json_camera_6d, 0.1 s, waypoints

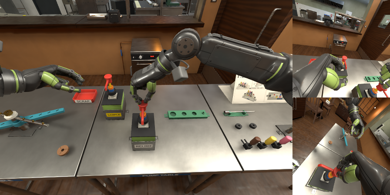R -11 9 435, -3 73 69, -99 -9 6, 6, tips 15 38 124, 24 58 126, 6 58 127, -10 40 66, -22 39 60. L -234 -43 420, 75 36 56, 20 69 -70, 30, tips 15 -24 124, 23 -69 126, 6 -69 125, -10 -40 66, -22 -39 59. Base. Head 6 44. Camera 1433, 0 -72 -69
{"right": {"position": [-0.011, 0.009, 0.435], "rotation": [-0.107, 0.682, -0.723, -0.994, -0.092, 0.059], "gripper": 0.006, "thumb": [0.015, 0.038, 0.124], "index": [0.024, 0.058, 0.126], "middle": [0.006, 0.058, 0.127], "ring": [-0.010, 0.040, 0.066], "little": [-0.022, 0.039, 0.060]}, "left": {"position": [-0.234, -0.043, 0.420], "rotation": [0.632, -0.634, -0.444, 0.197, 0.686, -0.700], "gripper": 0.030, "thumb": [0.015, -0.024, 0.124], "index": [0.023, -0.069, 0.126], "middle": [0.006, -0.069, 0.125], "ring": [-0.010, -0.040, 0.066], "little": [-0.022, -0.039, 0.059]}, "base": [0.000, 0.000, 0.000], "head": [0.099, 0.761]}

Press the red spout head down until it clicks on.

{"right": {"position": [-0.011, 0.007, 0.433], "rotation": [-0.113, 0.693, -0.713, -0.993, -0.092, 0.068], "gripper": 0.006, "thumb": [0.015, 0.036, 0.124], "index": [0.024, 0.057, 0.126], "middle": [0.006, 0.058, 0.125], "ring": [-0.010, 0.040, 0.067], "little": [-0.021, 0.039, 0.058]}, "left": {"position": [-0.234, -0.042, 0.420], "rotation": [0.640, -0.631, -0.439, 0.196, 0.687, -0.700], "gripper": 0.030, "thumb": [0.016, -0.023, 0.124], "index": [0.023, -0.069, 0.126], "middle": [0.006, -0.070, 0.125], "ring": [-0.010, -0.040, 0.066], "little": [-0.021, -0.039, 0.059]}, "base": [0.000, 0.000, 0.000], "head": [0.099, 0.766]}
